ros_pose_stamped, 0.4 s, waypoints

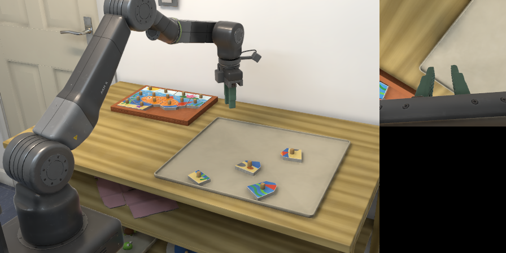R 718 -147 87, 0 0 -100, -68 -73 0, 28. Base. Camera -525 -791 683, 76 49 -44, 52 -85 -5
pose: {position: {x: 0.7181, y: -0.1466, z: 0.0868}, orientation: {x: -0.930, y: 0.368, z: 0.000, w: 0.002}}
gripper: {position: 0.0282}
base: {forward: 0.0000, left: 0.0000, turn_left: 0.000}

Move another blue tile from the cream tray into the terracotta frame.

pose: {position: {x: 0.6565, y: -0.2897, z: 0.0862}, orientation: {x: -0.981, y: 0.193, z: 0.001, w: 0.003}}
base: {forward: 0.0001, left: -0.0001, turn_left: 0.000}
